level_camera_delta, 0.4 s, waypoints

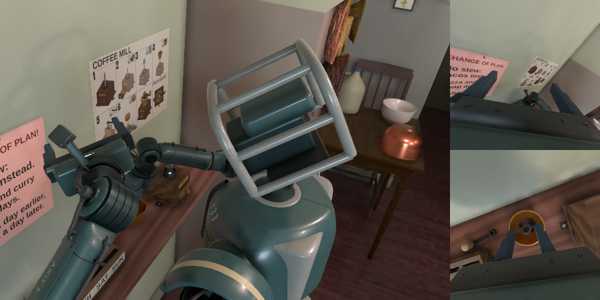R -211 800 951, -26 95 14, 48 0 88, 42. L -211 363 580, -44 7 89, 85 -29 44, 110. Base. Camera 901, 6 53 85, 99 -10 0

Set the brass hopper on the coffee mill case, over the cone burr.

R500531502500501500500 L500500500 B500500500
